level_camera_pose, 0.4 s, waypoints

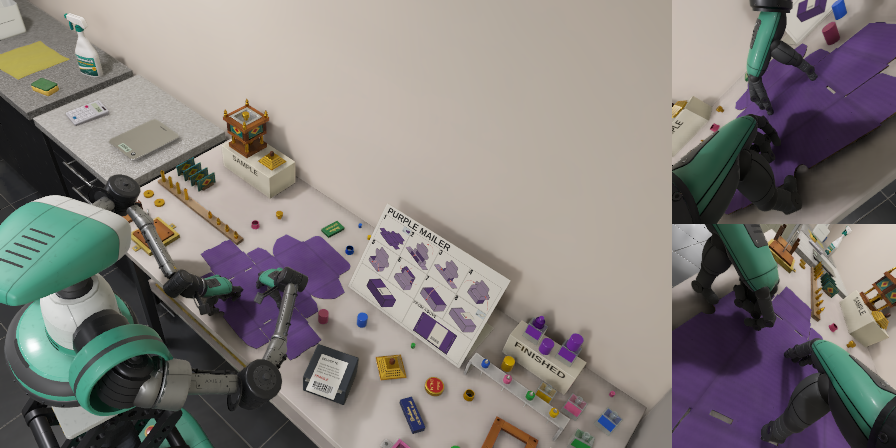R -126 1403 1072, 1 100 5, -62 -4 79, 96, tips 12 -10 122, 21 105 125, 3 107 125, -13 107 122, -28 104 102. L -257 1412 1040, 8 99 6, -78 10 -62, 29, tips 17 -16 108, 16 -76 108, 6 -43 74, -10 -40 66, -22 -39 60. Base. Camera 2267, 4 71 71, 100 -5 0
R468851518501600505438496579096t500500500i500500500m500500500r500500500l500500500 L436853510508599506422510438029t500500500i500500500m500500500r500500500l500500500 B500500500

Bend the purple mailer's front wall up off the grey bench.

R468857517502600498438503579096t507502500i500501500m502499502 L439848513508599506423510437013t499490495m500501500
